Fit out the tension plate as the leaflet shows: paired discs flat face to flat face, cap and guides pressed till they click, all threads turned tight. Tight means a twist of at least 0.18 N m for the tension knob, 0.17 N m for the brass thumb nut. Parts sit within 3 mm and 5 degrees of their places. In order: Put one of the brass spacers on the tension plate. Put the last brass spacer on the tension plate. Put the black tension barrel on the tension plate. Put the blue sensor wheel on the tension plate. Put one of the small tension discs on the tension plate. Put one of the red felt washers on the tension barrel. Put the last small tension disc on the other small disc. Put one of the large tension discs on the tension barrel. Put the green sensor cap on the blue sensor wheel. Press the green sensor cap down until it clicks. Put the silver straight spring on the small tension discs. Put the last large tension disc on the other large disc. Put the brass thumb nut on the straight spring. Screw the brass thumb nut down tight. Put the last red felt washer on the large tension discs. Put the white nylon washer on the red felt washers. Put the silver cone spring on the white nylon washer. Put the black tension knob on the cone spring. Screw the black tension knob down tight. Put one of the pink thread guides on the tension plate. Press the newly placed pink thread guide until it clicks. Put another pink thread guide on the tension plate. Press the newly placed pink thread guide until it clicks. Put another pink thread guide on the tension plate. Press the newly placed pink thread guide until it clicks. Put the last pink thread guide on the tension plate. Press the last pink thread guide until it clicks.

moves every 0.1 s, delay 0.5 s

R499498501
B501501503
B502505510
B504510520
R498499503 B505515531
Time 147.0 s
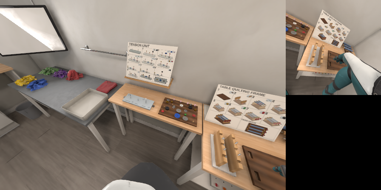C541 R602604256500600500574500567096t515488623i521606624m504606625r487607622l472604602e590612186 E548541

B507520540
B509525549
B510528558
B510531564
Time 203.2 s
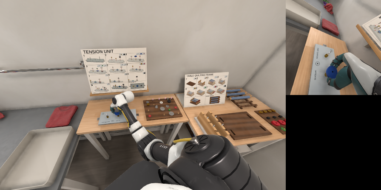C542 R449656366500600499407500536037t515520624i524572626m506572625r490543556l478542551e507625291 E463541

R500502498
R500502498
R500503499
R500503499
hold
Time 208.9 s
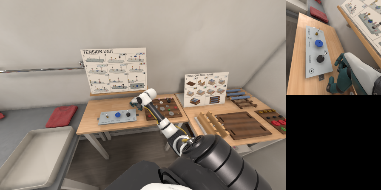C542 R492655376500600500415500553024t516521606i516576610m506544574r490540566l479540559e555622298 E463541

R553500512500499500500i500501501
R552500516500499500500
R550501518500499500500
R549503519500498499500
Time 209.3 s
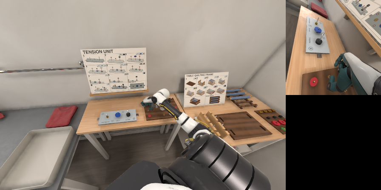C542 R515658380500600500414500551021t516522606i517572607m506544573r490540565l479539559e579607300 E463541

R546505519
R534507515500499500500
R520508508500499500500
R508505502
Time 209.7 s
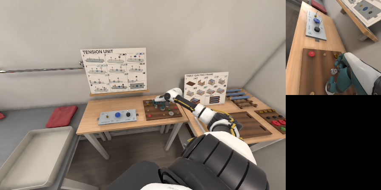C542 R538659386500600500413500550023t516521607i517573608m506544574r490540566l479539559e589591304 E463541

hold
hold
hold
hold
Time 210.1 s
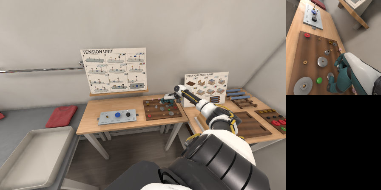C542 R555662393500600500412500548023t516521607i517573608m506544574r490540566l479539559e584592307 E463541

hold
hold
R498498499
hold
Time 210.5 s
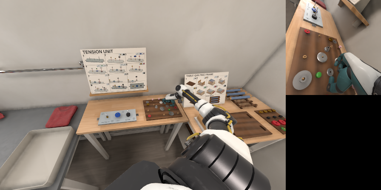C542 R557663394500600500412500548023t516521607i517573608m506544574r490540566l479539559e584593307 E463541

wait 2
R499501498
R499505498
R499508499
R499508499
R499506499
R500504499t501505500i501495500
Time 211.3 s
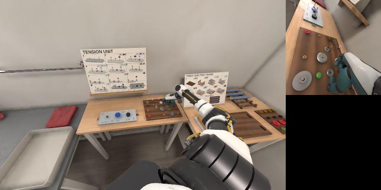C542 R556663394500600500412500548023t516521607i517573608m506544574r490540566l479539559e583593307 E463541

R500501499
R499500498i500495500
Rt500502500i500495500
Rt500502500i500495500
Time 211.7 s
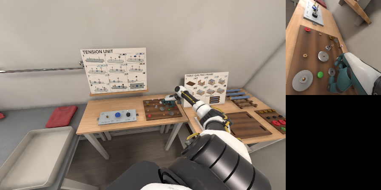C542 R556667394500600500412500548023t516521607i517573608m506544574r490540566l479539559e581596308 E463541

Rt500502500i501495500
Rt500499499i500499499r500500499
Rt500502498i500497498m500500498r500500498l500501499
Rm500500497r500500497l501500497
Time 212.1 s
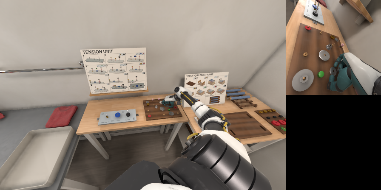C542 R556668394500600500412500548015t517525607i517567608m506544574r490540566l479539559e580597308 E463541

Rt501504499i501496499m500500497r500500497l501501497
Rt500503500m500500497r500500497
Rm500500497r500500497l500500498
R500499499500499500500m500500497r500500497l500500498
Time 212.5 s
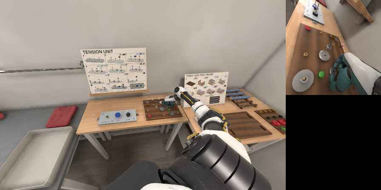C542 R556668394500600500412500548014t517525606i518564608m506544574r490540566l479539559e580597308 E463541

Rm500500497r500500497l500500498
hold
R499498498m500500497r500501498l500501498
R499492498
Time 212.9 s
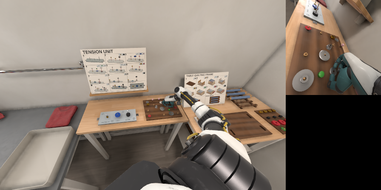C542 R556668394500600500412500548012t517527606i518564608m506544570r490540562l479540556e580597308 E463541

R498485498
R491480497500499500500m500501499r499501499l500501499
R481481492500498500500
R468483487500497500500
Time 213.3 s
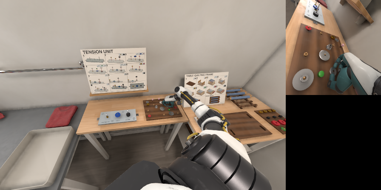C542 R556668394500600500412500547011t517528606i518564608m506544567r490540559l479540554e580597308 E463541

R457486483500497500500
R450489482500497500500
R448492481500497501500
R447493482500496501500
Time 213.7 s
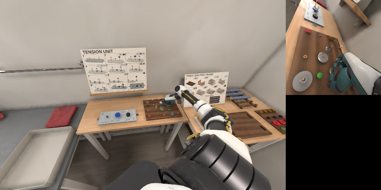C542 R554663393500600499411500546012t517528607i518564608m506544564r490541558l478541552e584593307 E463541

R447494482500496500500
R448495483500496500500
R447494483500496500500
R448491484500495500500
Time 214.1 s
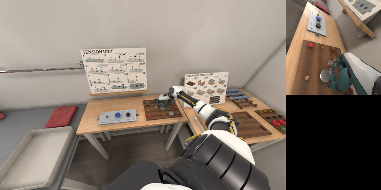C542 R536658386501600500409501542012t517528607i518564608m506545564r490541557l478541552e585596304 E463541

R449488484500495500500
R449484483500495500500
R450482484500495500500
R451481485500494500500
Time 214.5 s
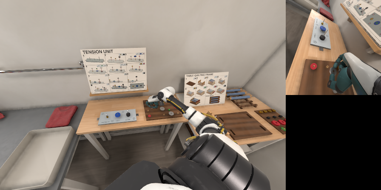C542 R513656379500600500407500537012t517528607i518564608m506545564r490541557l478541552e572610302 E463541

R450483486500494500500
R448486487500494500500
R448490489500495500500
R446494491500495500500
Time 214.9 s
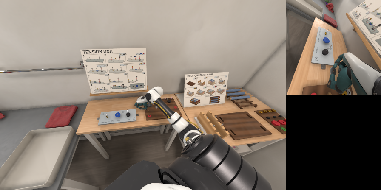C542 R491651372500600500405500530012t517528607i518564608m506545564r490541557l478541552e551621301 E463541

R446498492501495500500
R447502493501494500500
R447506494500494500500
R448510496500494500500
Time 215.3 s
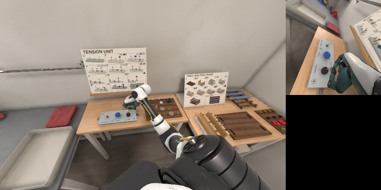C542 R470645367500600499402500521012t517528607i518564608m506545564r490541557l478541552e526625299 E463541

R452513496501493500500
R465513497501493500500
R480512498501494501500
R492507499
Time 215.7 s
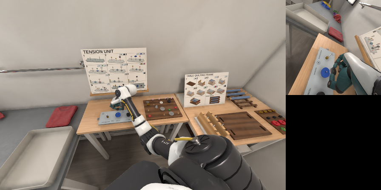C542 R447646364500600499401500513012t517528607i518565608m506545564r490541557l478541552e503620297 E463541

hold
hold
hold
hold
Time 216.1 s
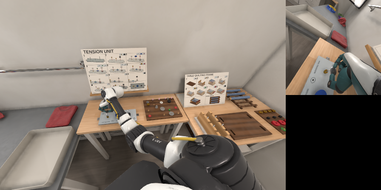C542 R429652363501600499400501503012t517528607i518565608m506545564r490541557l478541552e492613298 E463541

R500500499
R500502499
R500502499
R500502499
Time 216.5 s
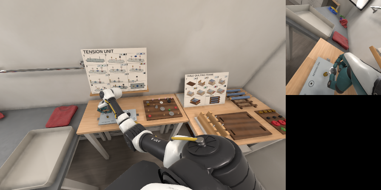C542 R428653363500600500400500501012t517528607i518565608m506545564r490541557l478541552e492613298 E463541

R500503499t501502498r500501500
R500503498
R500503498
R500503498
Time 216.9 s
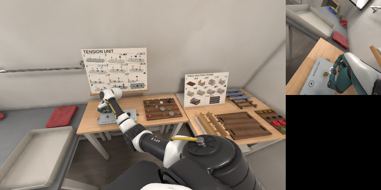C542 R428654363500600500400500501012t517528607i518564608m506545564r490541557l478541552e492613298 E463541

hold
hold
R501499498
R501496498
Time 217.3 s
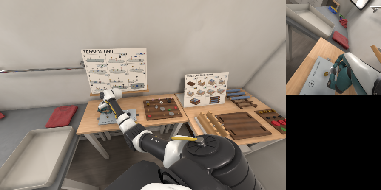C542 R428655363500600500400500502012t518528606i518565608m506545564r490542557l478541552e492613298 E463541

R500495498
R500496498
R500499498
R500501498
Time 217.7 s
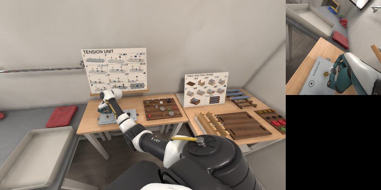C542 R428655363500600500400500501012t518528606i518565608m506545564r490542557l478541552e492613298 E463541

R500502498
R500503499
R500502499
hold
